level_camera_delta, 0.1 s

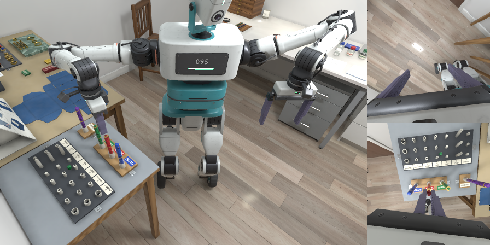R -288 635 586, -1 100 -1, -54 0 84, 15. L 388 590 610, 0 100 0, -100 0 -5, 128. Base. Camera 831, 3 71 70, 100 -4 0

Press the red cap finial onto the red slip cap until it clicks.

R502511503500501499485 L500500500 B500500500
